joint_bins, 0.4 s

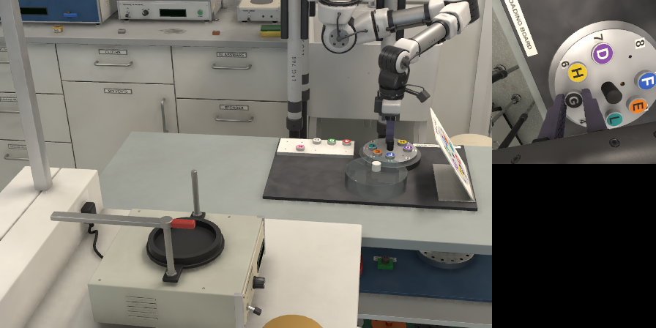R joints -92 104 91 131 80 81 54, 565 160 54, 0 1 -100, 100 -4 -1, 23. Torso joints 623. Camera 2354 97 909, -87 -17 -47, -17 98 -4

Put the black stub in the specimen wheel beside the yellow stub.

128 128 129 129 129 127 127 89 128
